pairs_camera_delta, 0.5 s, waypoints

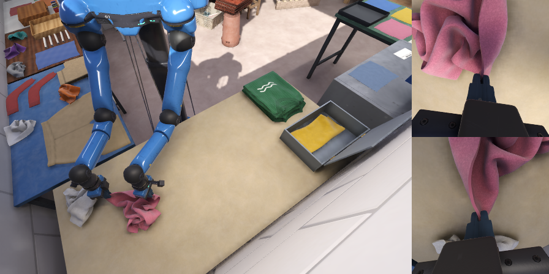R -489 289 918, 8 63 77, 18 75 -63, 3. L -275 281 906, 4 60 80, 20 -79 59, 3. Base. Camera 1792, -6 -52 -85

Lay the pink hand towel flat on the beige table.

R: position x=-3 y=-99 z=-155 rotation rx=-21.1 ry=+9.2 rz=+13.3 grip=+2 | L: position x=+20 y=-82 z=-164 rotation rx=-23.9 ry=-5.7 rz=-2.8 grip=-3 | base forward=+0 left=+0 turn_left=+0.0
